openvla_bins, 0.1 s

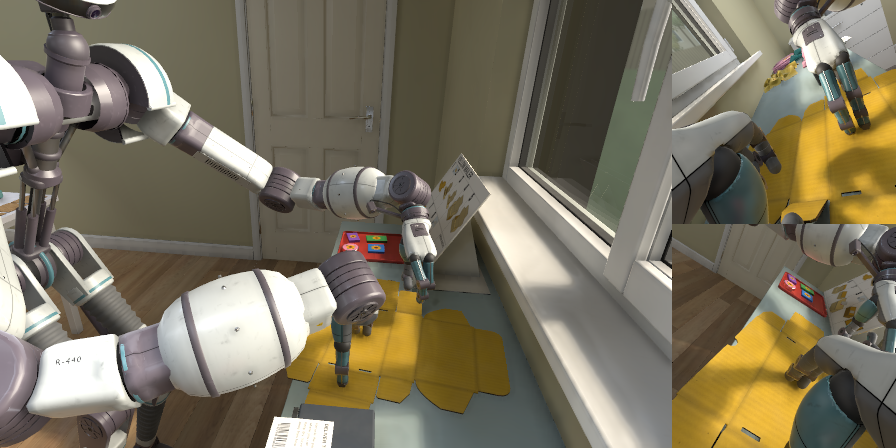R 31 246 776, 1 91 41, 26 -40 88, 119, tips 23 -13 150, 30 130 154, 6 131 154. L 181 158 911, 2 98 19, -13 -19 97, 34, tips 26 -21 140, 23 -98 144, 8 -54 93. Base. Camera 1346, 1 -92 -39

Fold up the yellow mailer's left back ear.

128 128 128 128 128 128 232 128 128 128 128 128 128 128 128 128 128 128 128 128 128 128 76 128 129 129 128 128 128 128 128 128 128 128 128
